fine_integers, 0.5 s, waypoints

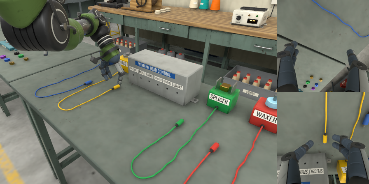R 542 -172 920, 7 -1 -100, 36 93 2, 49, tips 0 -34 145, 12 32 146, -12 32 146. L 637 187 988, 0 0 -100, -100 0 0, 126, tips 0 75 145, 12 -74 147, -12 -74 147. Base. Camera -90 -527 1304, 79 31 -54, 34 -94 -3
54200,-17187,92023,5655,30225,61,4906,0,-3372,14505,1152,3244,14637,-1151,3244,14637,63696,18712,98808,22200,-22202,-29,12610,0,7520,14542,1151,-7410,14652,-1152,-7410,14652,0,0,0

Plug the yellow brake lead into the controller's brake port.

55234,-16713,88654,5652,30223,57,3673,0,-2733,14510,1152,2452,14640,-1152,2452,14640,63682,18698,98802,22207,-22212,-14,12610,0,7519,14542,1151,-7410,14652,-1152,-7410,14652,27,12,4
